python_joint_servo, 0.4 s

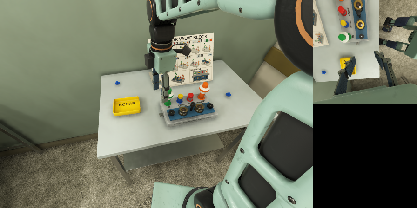R joints -26 6 0 105 0 69 86, 394 181 233, 0 0 -100, -86 -50 0, 70. Torso joints 327. Base. Camera -3 145 610, 65 8 -75, 13 -99 0
arm.servo_j([-0.461, 0.097, -0.001, 1.839, 0.002, 1.209, 1.503])
arm.gripper.move(0.070)
torso.move(0.327)
base.move(0.000, 0.000, 0.000)

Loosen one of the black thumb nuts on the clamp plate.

arm.servo_j([-0.448, 0.177, -0.093, 1.949, 0.017, 1.021, 2.194])
arm.gripper.move(0.037)
